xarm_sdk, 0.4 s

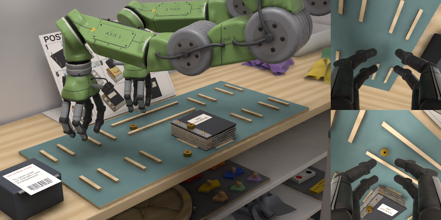R 560 90 86, 0 -1 -100, 58 -82 1, 32, tips 18 -24 147, 18 24 146, -18 24 146, -18 -24 147. L 481 330 109, 0 0 -100, -32 95 0, 32, tips 18 24 147, 18 -24 146, -18 -24 147, -18 24 146. Base. Camera -495 939 626, 69 -62 -38, -67 -74 -2
right.set_servo_cartesian([560.2, 89.8, 86.2, 179.5, 0.7, 35.2])
right.set_gripper_position(215)
right.move_thumb(18.5, -23.9, 146.6)
right.move_index(18.4, 24.0, 146.3)
right.move_middle(-18.4, 23.9, 146.4)
right.move_ring(-18.4, -23.7, 146.7)
left.set_servo_cartesian([481.4, 330.0, 109.0, -179.9, 0.2, -161.2])
left.set_gripper_position(219)
left.move_thumb(18.5, 24.1, 146.7)
left.move_index(18.4, -24.4, 146.2)
left.move_middle(-18.4, -23.8, 146.7)
left.move_ring(-18.4, 23.8, 146.4)
base.move(0.0, 0.0, 0.0)

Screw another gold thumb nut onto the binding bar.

right.set_servo_cartesian([560.7, 92.5, 61.6, 180.0, -0.2, 35.7])
right.set_gripper_position(213)
right.move_thumb(18.5, -24.0, 146.5)
right.move_index(18.4, 24.1, 146.2)
right.move_ring(-18.4, -23.7, 146.6)
left.set_servo_cartesian([481.5, 330.0, 109.1, -179.8, 0.2, -161.1])
left.move_thumb(18.5, 23.3, 146.6)
left.move_index(18.4, -25.0, 147.0)
left.move_middle(-18.4, -23.5, 146.8)
left.move_ring(-18.4, 23.1, 146.3)
base.move(0.0, -0.2, 0.0)
